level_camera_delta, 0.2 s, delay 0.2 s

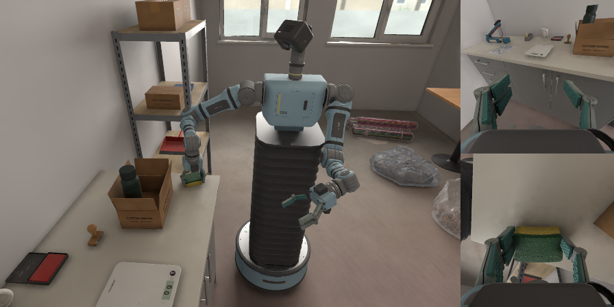R -172 771 999, -7 98 17, -93 0 -38, 78. L 217 645 656, -88 30 -37, -37 9 93, 96. Camera 1695, 0 53 85, 100 0 0

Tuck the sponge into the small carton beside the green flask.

R500485499500501500499 L499500500
